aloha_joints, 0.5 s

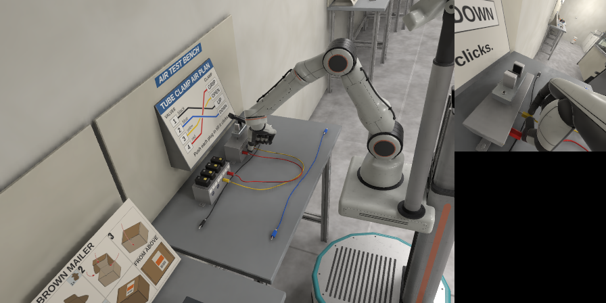R joints -3 23 112 -61 54 121, 626 -83 40, 25 10 -96, -7 -99 -12, 0, tips 24 52 155, 26 79 157, 9 64 89, -14 62 79, -32 59 72. Torso joints 525. Base. Camera 26 1228 1122, 39 -70 -60, -91 -40 -13
[-0.050, 0.397, 1.962, -1.057, 0.943, 2.120, 0.00, 0.024, 0.052, 0.155, 0.026, 0.079, 0.157, 0.009, 0.064, 0.089, -0.014, 0.062, 0.079, -0.032, 0.059, 0.072, 0.525, 0.000, 0.000, 0.000]

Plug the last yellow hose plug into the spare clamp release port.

[-0.051, 0.440, 1.896, -1.047, 0.974, 2.108, 0.00, 0.028, 0.074, 0.143, 0.030, 0.058, 0.145, 0.009, 0.064, 0.090, -0.015, 0.062, 0.079, -0.031, 0.059, 0.072, 0.525, 0.000, 0.000, 0.000]
